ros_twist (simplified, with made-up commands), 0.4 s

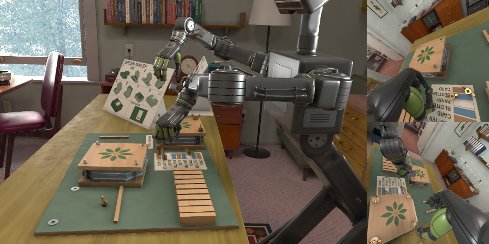R 463 -238 270, 0 0 -100, 69 72 0, 65, tips 15 7 124, 21 87 125, 4 87 125, -13 87 121, -27 90 109. L 489 38 89, -1 0 -100, -84 -54 1, 8, tips 18 -30 107, 18 -63 108, 6 -45 63, -10 -42 56, -21 -41 51. Base. Camera 547 1094 508, -10 -95 -31, -99 10 2

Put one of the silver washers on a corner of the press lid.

right_twist: {linear: {x: 0.001, y: 0.000, z: 0.000}, angular: {x: 0.00, y: 0.00, z: 0.00}}
right_gripper: {position: 0.066}
right_thumb: {thumb_x: 0.000, thumb_y: 0.000, thumb_z: 0.000}
right_index: {index_x: 0.000, index_y: 0.000, index_z: 0.000}
right_middle: {middle_x: 0.000, middle_y: 0.000, middle_z: 0.000}
right_ring: {ring_x: 0.000, ring_y: 0.000, ring_z: 0.000}
right_little: {little_x: 0.000, little_y: 0.000, little_z: 0.000}
left_twist: {linear: {x: 0.186, y: 0.011, z: 0.036}, angular: {x: -0.02, y: 0.00, z: 0.00}}
left_gripper: {position: 0.000}
left_thumb: {thumb_x: 0.000, thumb_y: 0.000, thumb_z: -0.001}
left_index: {index_x: 0.000, index_y: 0.000, index_z: 0.000}
left_middle: {middle_x: 0.000, middle_y: 0.000, middle_z: 0.007}
left_ring: {ring_x: 0.000, ring_y: 0.001, ring_z: 0.004}
left_little: {little_x: -0.001, little_y: 0.000, little_z: 0.006}
cmd_vel: {linear: {x: 0.000, y: 0.000}, angular: {z: 0.000}}
